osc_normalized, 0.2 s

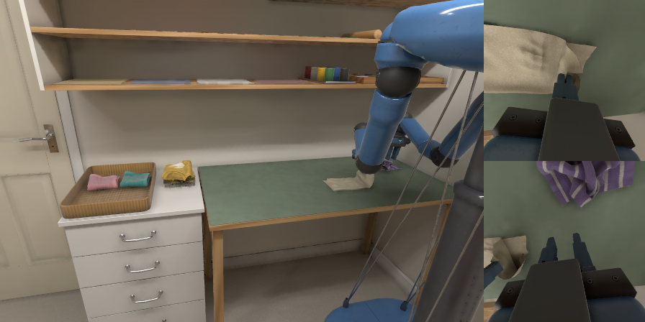R 557 -263 111, 10 3 -99, -1 -100 -3, 31. L 498 -63 73, 0 -22 -97, -2 -97 22, 2. Base. Camera -646 844 620, 91 -20 -36, -21 -98 2

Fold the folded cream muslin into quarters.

[-0.039, 0.147, -0.047, 0.022, 0.029, -0.001, 0.34, 0.001, 0.061, 0.020, -0.173, -0.005, -0.001, 1.00, 0.000, 0.000, 0.000]
